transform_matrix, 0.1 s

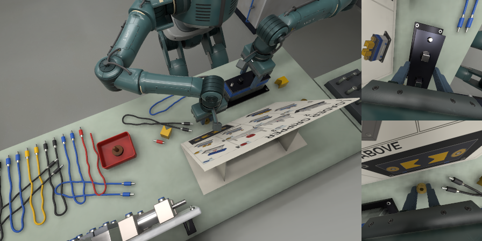R 457 -195 21, 0 1 -100, 1 -100 -1, 24. L 395 2 94, 0 0 -100, -100 0 0, 59. Base. Camera 693 -379 667, -39 13 -91, 40 92 -4
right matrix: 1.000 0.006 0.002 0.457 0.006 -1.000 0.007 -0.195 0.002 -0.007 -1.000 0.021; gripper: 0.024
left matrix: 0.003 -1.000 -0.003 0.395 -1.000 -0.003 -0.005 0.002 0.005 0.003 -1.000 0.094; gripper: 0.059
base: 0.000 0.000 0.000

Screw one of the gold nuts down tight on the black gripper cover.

right matrix: 1.000 0.005 0.004 0.456 0.005 -1.000 0.007 -0.195 0.004 -0.007 -1.000 0.021; gripper: 0.000
left matrix: 0.003 -1.000 0.002 0.394 -1.000 -0.003 0.002 0.003 -0.002 -0.002 -1.000 0.093; gripper: 0.073
